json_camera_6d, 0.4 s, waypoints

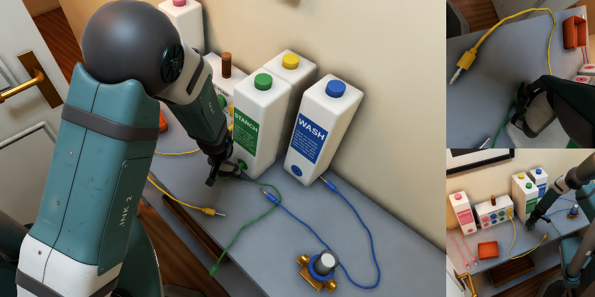R 37 72 856, 64 50 58, -58 -18 79, 0, tips 18 37 106, 20 52 107, 6 44 70. Base. Camera 760, -1 -60 -80
{"arm": {"position": [0.037, 0.072, 0.856], "rotation": [-0.499, 0.848, -0.179, -0.583, -0.175, 0.794], "gripper": 0.000, "thumb": [0.018, 0.037, 0.106], "index": [0.020, 0.052, 0.107], "middle": [0.006, 0.044, 0.070]}, "base": [0.000, 0.000, 0.000]}

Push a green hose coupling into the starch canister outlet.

{"arm": {"position": [0.033, 0.073, 0.853], "rotation": [-0.503, 0.846, -0.176, -0.585, -0.183, 0.790], "gripper": 0.000, "thumb": [0.017, 0.037, 0.105], "index": [0.019, 0.052, 0.106], "middle": [0.006, 0.044, 0.071]}, "base": [0.000, 0.000, 0.000]}
